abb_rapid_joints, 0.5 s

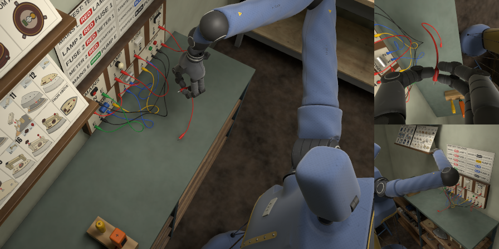R joints 143 65 -122 127 -83 26 -3, 576 -385 348, 7 12 -99, -89 47 0, 5, tips 0 -15 159, 15 11 160, -15 12 160. Torso joints 683. Base. Camera 353 367 1489, 12 -47 -87, -92 -37 7
MoveAbsJ [143.0,65.1,-122.5,126.8,-83.2,26.4,-3.5], vmax, fine, tool0;
g_MoveTo 4.6;
Set_thumb [0.0,-15.4,158.7];
Set_index [15.2,11.1,160.1];
Set_middle [-15.2,12.3,160.0];
Set_torso [682.9];
Set_base [0.0,0.0,0.0];

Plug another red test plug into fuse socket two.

MoveAbsJ [158.7,71.5,-138.3,118.4,-83.2,28.9,18.3], vmax, fine, tool0;
g_MoveTo 0.0;
Set_thumb [0.0,-12.6,157.3];
Set_index [15.2,8.6,158.9];
Set_middle [-15.2,10.0,158.7];
Set_torso [684.3];
